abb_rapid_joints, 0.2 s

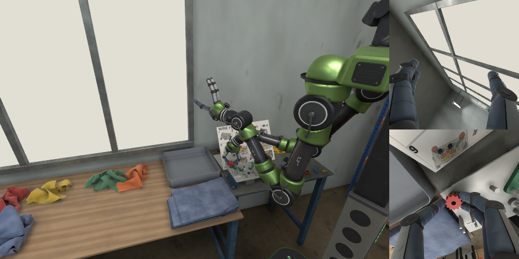R joints -29 19 78 11 -58 163, 571 73 107, 0 0 -100, -72 -69 0, 25, tips 0 -24 145, 12 18 146, -12 19 147. L joints 13 0 144 1 -55 0, 560 326 630, 77 16 62, 60 13 -79, 126, tips 0 75 145, 12 -74 147, -12 -74 147. Torso joints 729. Base. Camera -204 917 924, 73 -52 -45, -58 -81 -1
T_ROB_R: MoveAbsJ [-29.1,18.9,78.0,11.3,-58.2,162.8], vmax, fine, tool0;
T_ROB_R: g_MoveTo 25.5;
T_ROB_R: Set_thumb [0.0,-24.2,145.0];
T_ROB_R: Set_index [11.5,18.0,146.1];
T_ROB_R: Set_middle [-11.5,18.8,147.2];
T_ROB_L: MoveAbsJ [12.6,-0.3,144.0,0.7,-55.5,-0.4], vmax, fine, tool0;
T_ROB_L: g_MoveTo 126.1;
T_ROB_L: Set_thumb [0.0,75.2,145.4];
T_ROB_L: Set_index [11.5,-74.0,146.6];
T_ROB_L: Set_middle [-11.5,-74.0,146.6];
Set_torso [729.1];
Set_base [0.0,0.0,0.0];

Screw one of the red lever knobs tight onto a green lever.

T_ROB_R: MoveAbsJ [-26.9,20.7,75.4,25.1,-64.3,138.5], vmax, fine, tool0;
T_ROB_R: g_MoveTo 30.2;
T_ROB_R: Set_thumb [0.0,-26.8,144.9];
T_ROB_R: Set_index [11.5,19.6,145.9];
T_ROB_R: Set_middle [-11.5,20.5,146.6];
T_ROB_L: MoveAbsJ [12.6,-0.3,143.9,0.7,-55.4,-0.4], vmax, fine, tool0;
T_ROB_L: Set_index [11.5,-74.1,146.5];
T_ROB_L: Set_middle [-11.5,-74.1,146.5];
Set_base [-0.1,0.0,0.0];
